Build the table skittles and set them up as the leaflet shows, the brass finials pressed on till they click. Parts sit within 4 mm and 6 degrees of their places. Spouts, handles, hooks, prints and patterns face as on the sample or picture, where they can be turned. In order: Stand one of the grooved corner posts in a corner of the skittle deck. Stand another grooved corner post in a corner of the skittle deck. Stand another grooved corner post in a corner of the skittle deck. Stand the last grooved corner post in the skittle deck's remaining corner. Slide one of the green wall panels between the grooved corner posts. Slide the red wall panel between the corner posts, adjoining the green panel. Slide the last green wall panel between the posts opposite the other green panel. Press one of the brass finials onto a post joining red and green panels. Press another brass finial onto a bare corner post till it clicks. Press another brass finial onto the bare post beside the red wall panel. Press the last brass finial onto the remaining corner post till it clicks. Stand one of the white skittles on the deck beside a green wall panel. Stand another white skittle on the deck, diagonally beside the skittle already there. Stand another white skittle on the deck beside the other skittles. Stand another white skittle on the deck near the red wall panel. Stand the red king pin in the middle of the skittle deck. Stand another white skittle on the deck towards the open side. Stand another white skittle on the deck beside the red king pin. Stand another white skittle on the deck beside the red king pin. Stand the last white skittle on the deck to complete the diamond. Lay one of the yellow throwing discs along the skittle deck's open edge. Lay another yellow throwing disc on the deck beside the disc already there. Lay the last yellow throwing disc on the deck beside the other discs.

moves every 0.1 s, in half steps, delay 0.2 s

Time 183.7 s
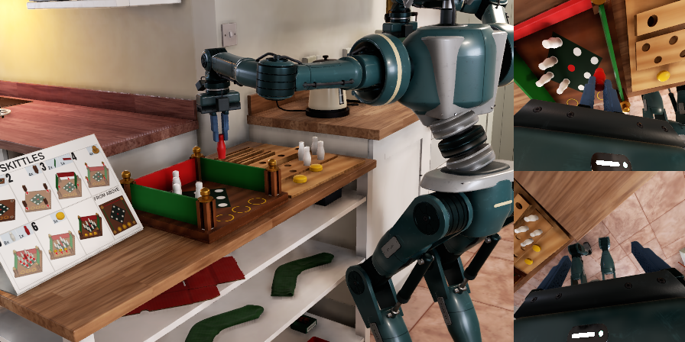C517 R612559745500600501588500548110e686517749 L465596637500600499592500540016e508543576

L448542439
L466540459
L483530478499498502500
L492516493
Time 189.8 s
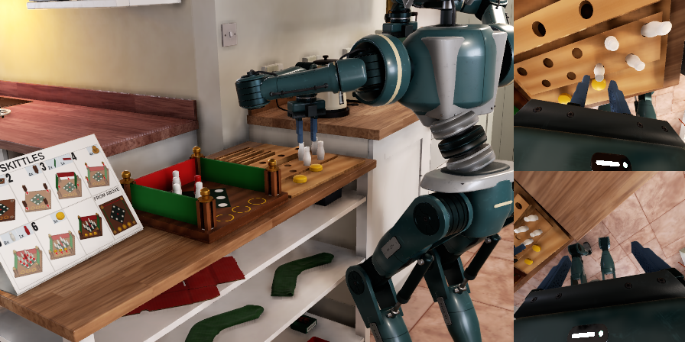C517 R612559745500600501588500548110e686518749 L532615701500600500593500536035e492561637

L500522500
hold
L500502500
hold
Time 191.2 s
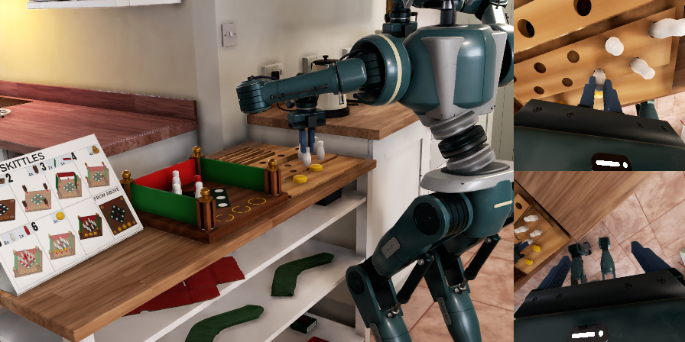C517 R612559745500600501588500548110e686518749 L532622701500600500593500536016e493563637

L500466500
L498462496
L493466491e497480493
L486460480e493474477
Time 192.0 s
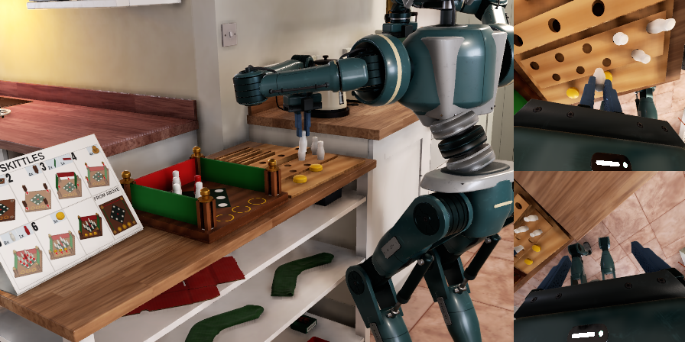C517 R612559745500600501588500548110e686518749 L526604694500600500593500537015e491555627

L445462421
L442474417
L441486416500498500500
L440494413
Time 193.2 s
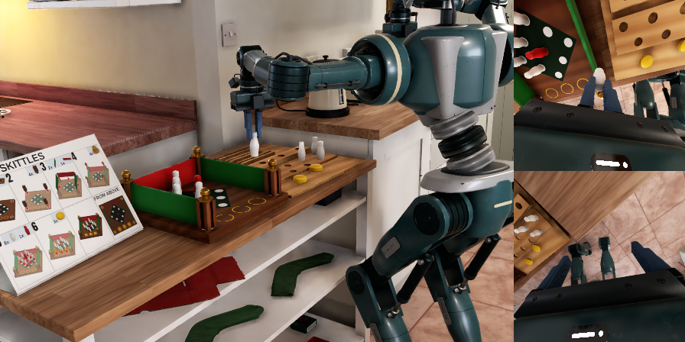C517 R612559745500600501588500547110e686518749 L490594640500600500592500540015e513543571

L441516416
L445526421
L451538429
L462542447500498500500e509506493
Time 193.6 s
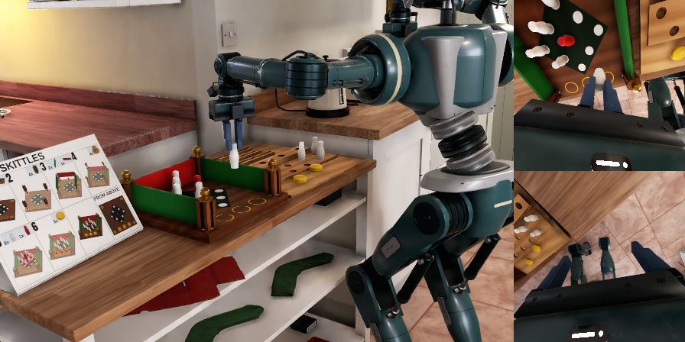C517 R612559745500600501588500548110e686517749 L476598619500600500591500541015e524541562

L476536470
L491522488499500502500
L499508497
hold
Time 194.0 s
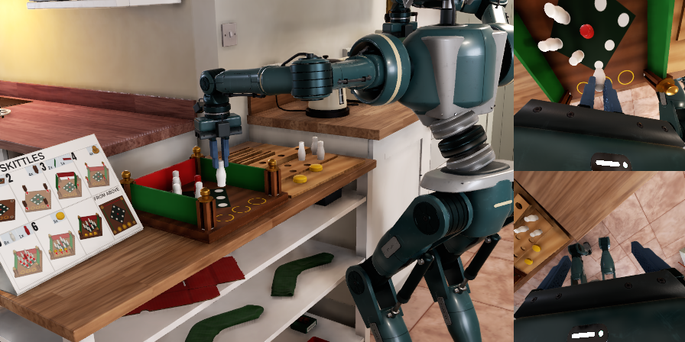C517 R612559745500600501588500548110e686517749 L470605611500600500591500542015e525542561

L499500502
hold
L500500500
hold
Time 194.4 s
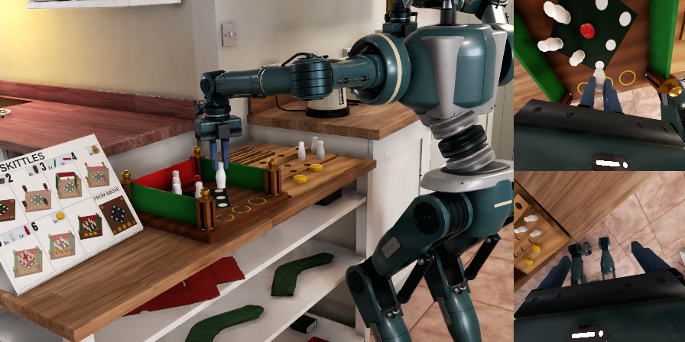C517 R612559745500600501588500547110e686517749 L470606611500600499591500541015e525542561

hold
L500520500
L499540502
L499546502
L502542501
L502534501
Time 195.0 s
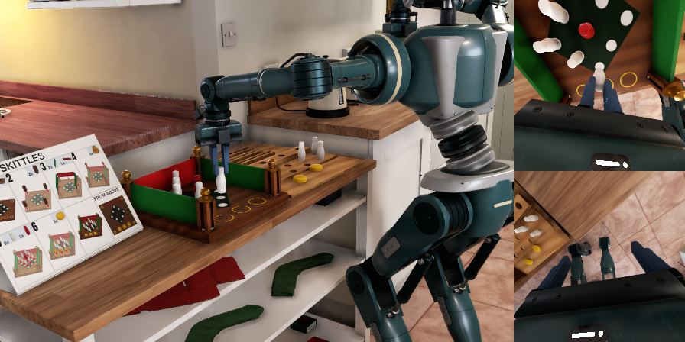C517 R612559745500600501588500548110e686517749 L470611611500600499591500541015e524542562

L500524500e496508502
hold
hold
hold
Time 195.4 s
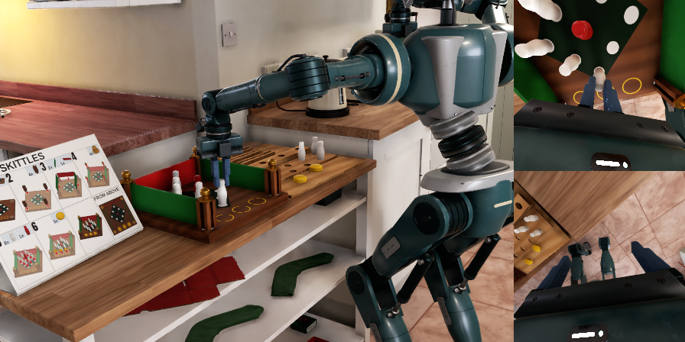C517 R612559745500600501588500547110e686518749 L470618611500600499591500541016e523543562

hold
L500500500500500500519
hold
hold
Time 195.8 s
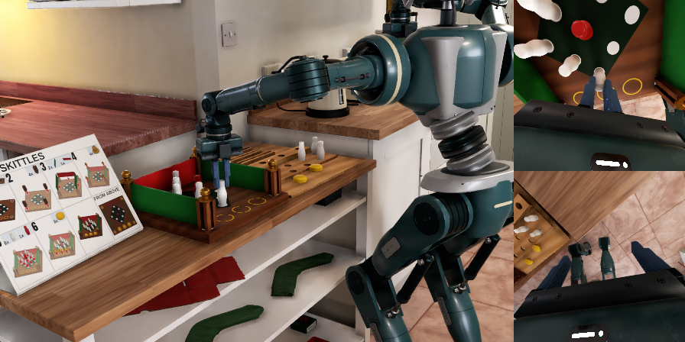C517 R612559745500600501588500548110e686518749 L470618611500600499591500541016e523543562

hold
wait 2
L500496500
L500490500
L500480500
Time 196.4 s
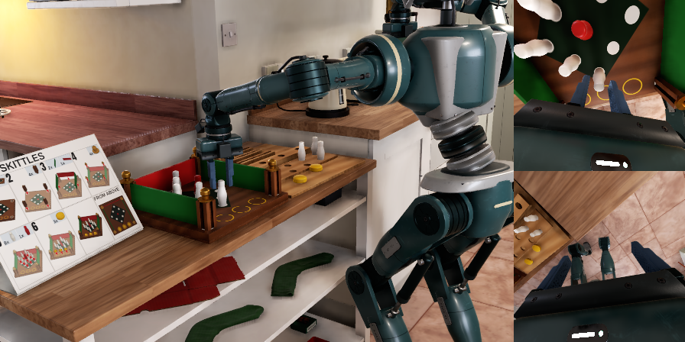C517 R612559745500600501588500548110e686518749 L470618611500600499591500541034e523543562

L500468500
L504468505
L510476515
L520484537
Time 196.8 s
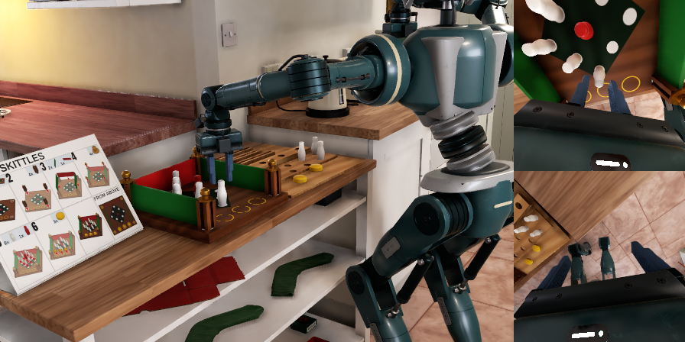C517 R612559745500600501588500548110e686518749 L470612611500600499591501541034e524542562

L533486562e480508514
L545488580500502500500
L550492588
L552496589
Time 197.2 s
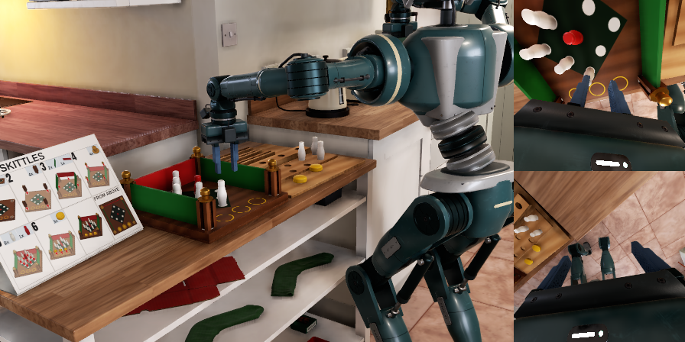C517 R612558745500600501588500548110e686517749 L476609622500600499591501541034e521542564

L551496591501502498500
L552496592
L552498592e448518560
L551500591500502500500
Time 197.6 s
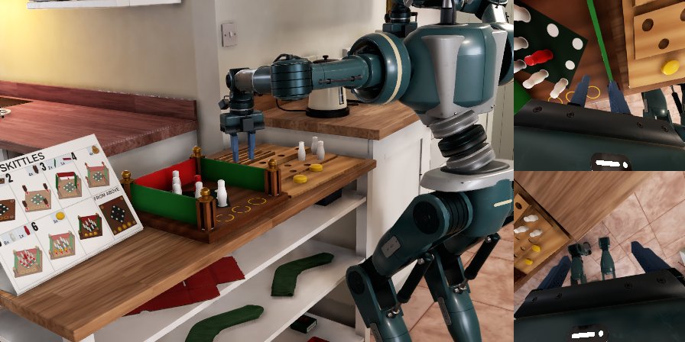C517 R612559745500600501588500547110e686517749 L487608642500600500592500540034e510544573

L551500591
L552500592
L552500592
L551500591501502498500
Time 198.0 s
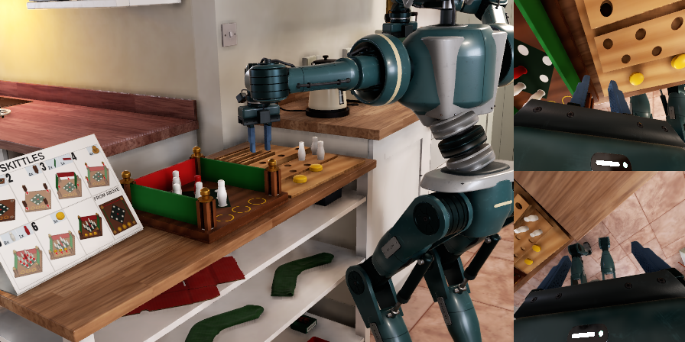C517 R612559745500600501588500547110e686517749 L498607662500600499592500539034e499548590

L551500591
L551500591e477512605
L552500592500502500500e485510607
L552500592e492506607
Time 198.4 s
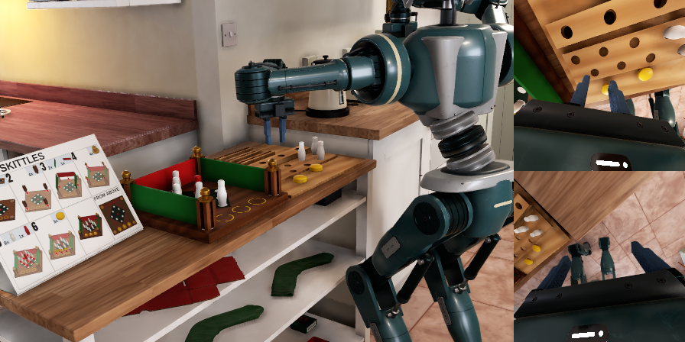C517 R612559745500600501588500548110e686517749 L508608680500600499592500538034e493551607

L552504589e502508606
L550506588502502501500
L548508584
L539512567
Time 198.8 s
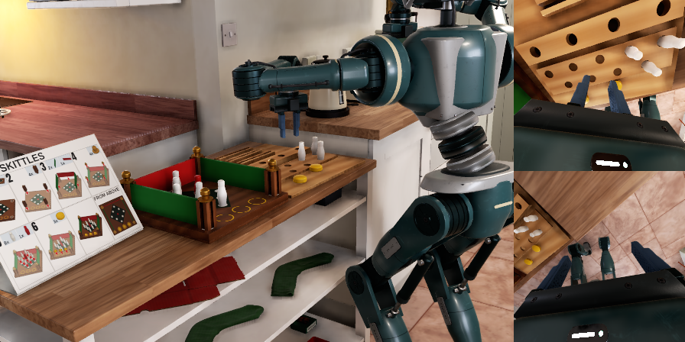C517 R612559745500600501588500547110e686518749 L520608703500600499593500537034e492553637

L524514545
L513510524
hold
hold
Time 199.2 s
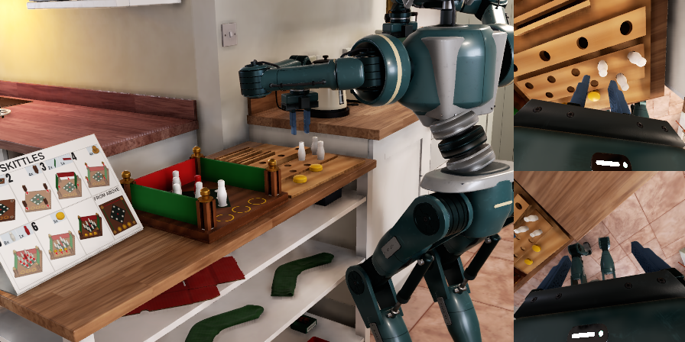C517 R612559745500600501588500548110e686518749 L528611716500600499593501537034e495555649

hold
L500500500
hold
hold
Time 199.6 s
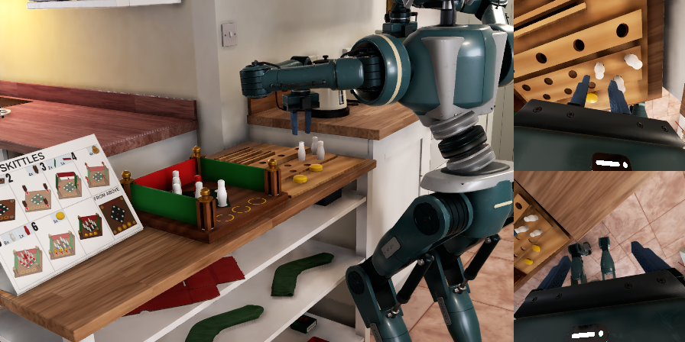C517 R612559745500600501588500548110e686518749 L528611716500600500593500537034e495555649

L500520500
L500538500
L500542500
L500538500
L500530500
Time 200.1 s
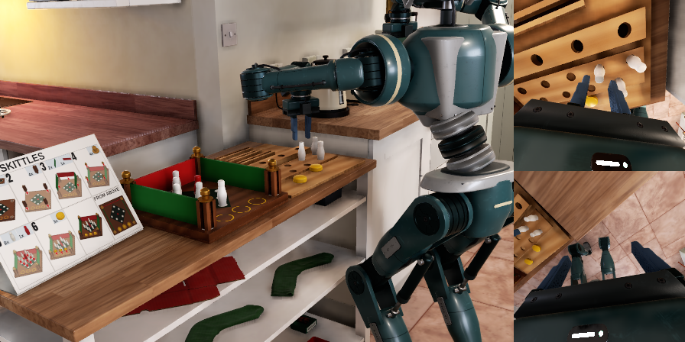C517 R612559745500600501588500548110e686518749 L528617716500600500593500537034e495558650

L500522500
hold
hold
L500500500
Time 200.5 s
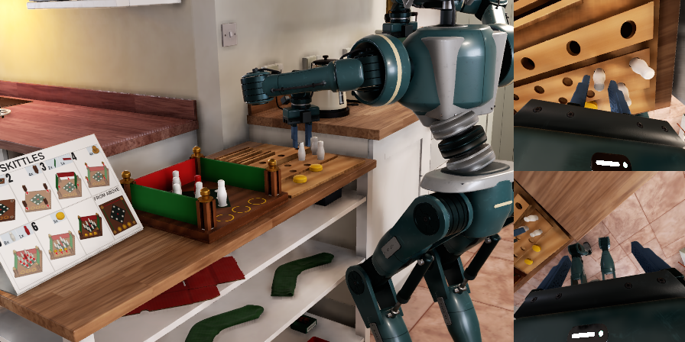C517 R612559745500600501588500547110e686518749 L528622716500600499593500537034e495560650

hold
hold
L500500500500500500477
hold
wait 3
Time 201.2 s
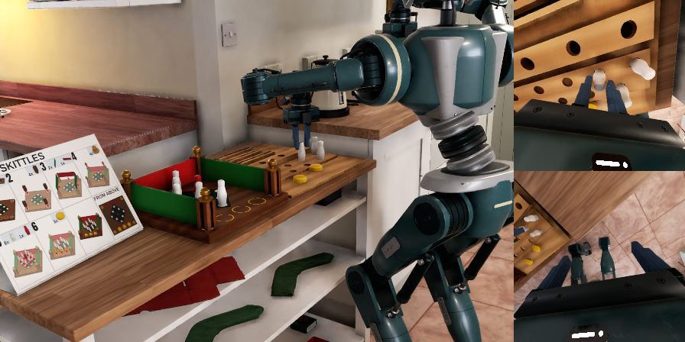C517 R612559745500600501588500548110e686518749 L528622716500600500593500537018e495560650

hold
L500496500500500500494
L500488500
L500478500
L500468500
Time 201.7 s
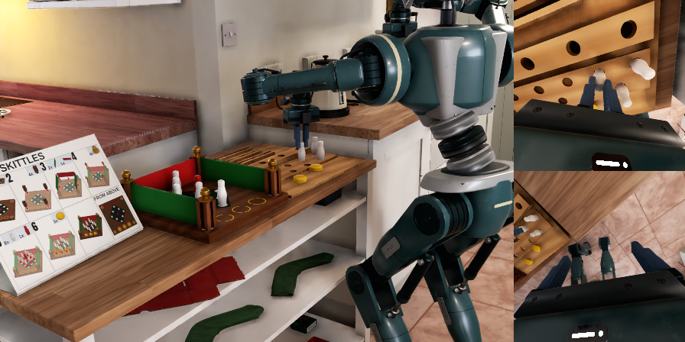C517 R612559745500600501588500548110e686518749 L528622716500600500593500537016e495560649

L498464496
L493466491
L482460483
L467442469
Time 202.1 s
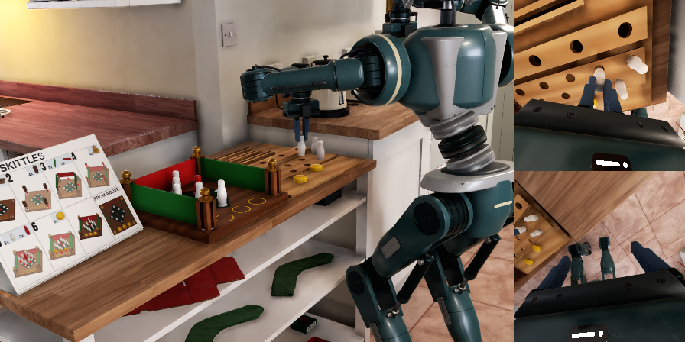C517 R612559745500600501588500548110e686518749 L528616716500600500593500537016e495558649

L455434455
L445438444498498499500
L437450434
L430462430
